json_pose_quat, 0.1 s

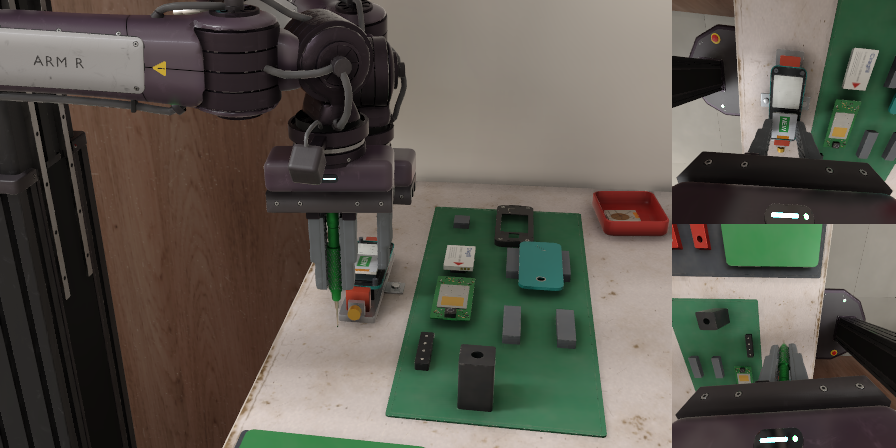R 302 -147 108, 0 0 -100, -99 -11 0, 13. L 301 -1 53, 0 -1 -100, 100 1 0, 33. Base. Camera 465 -847 496, -20 88 -42, 98 21 -4
{"right": {"position": [0.302, -0.147, 0.108], "rotation": [0.002, -0.744, 0.668, -0.001], "gripper": 0.013}, "left": {"position": [0.301, -0.001, 0.053], "rotation": [0.002, 0.704, 0.710, -0.002], "gripper": 0.033}, "base": [0.000, 0.000, 0.000]}

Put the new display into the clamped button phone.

{"right": {"gripper": 0.000}, "left": {"position": [0.301, 0.000, 0.049], "gripper": 0.029}}
